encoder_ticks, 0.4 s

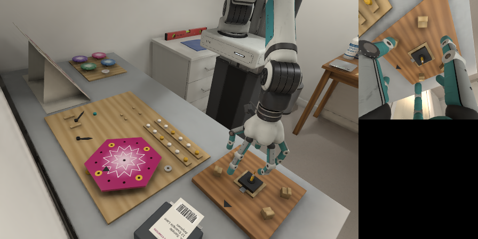R joints -46 49 82 3 44 -51, 502 478 925, 4 9 -100, -9 99 8, 101, tips 0 -82 142, 80 -26 150, 30 42 143, -24 33 143, -82 -26 150. Torso joints 742. Base. Camera 975 635 1378, -56 -57 -60, -75 65 8
1519,2606,2976,2079,2548,1471,101,0,-82,142,80,-26,150,30,42,143,-24,33,143,-82,-26,150,742,0,0,2048

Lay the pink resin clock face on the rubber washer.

1577,2519,3117,2138,2400,1738,129,0,-98,138,56,-18,156,44,61,142,-27,38,146,-71,-23,152,741,0,0,2048
